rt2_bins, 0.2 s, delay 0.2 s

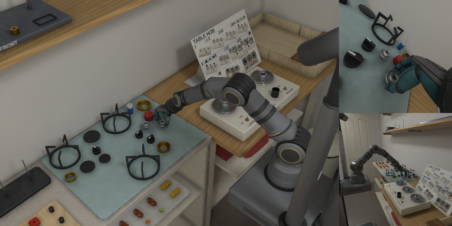R 623 63 38, 1 0 -100, 100 0 1, 32, tips 13 15 104, 18 60 106, 3 60 105. Base. Camera -249 889 1159, 53 -53 -66, -72 -69 -3

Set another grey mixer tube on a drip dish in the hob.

0 127 125 159 128 128 128 200 128 128 128 128 128 128 128 128 128 128 128 128
